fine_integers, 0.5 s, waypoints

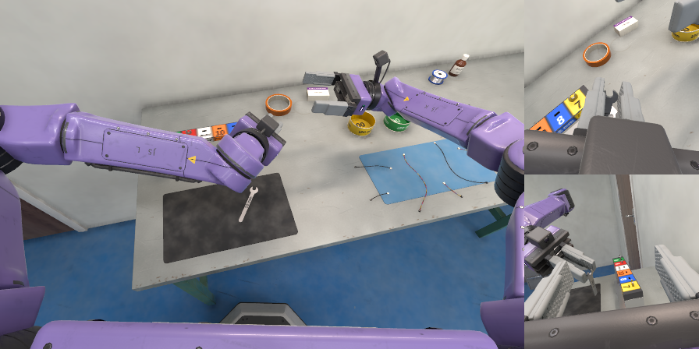R 601 -107 226, -13 98 16, 99 13 0, 94. L 528 -13 192, 85 -30 -43, -48 -79 -39, 18. Camera 121 1 601, 55 1 -83, 2 -100 0
60119,-10747,22595,-10028,-11370,-11788,9400,52791,-1274,19193,-24094,10054,-16447,1827

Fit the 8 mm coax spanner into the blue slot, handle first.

60116,-10739,22591,-10024,-11368,-11787,9400,56495,5907,25930,-22295,-1046,-20327,0
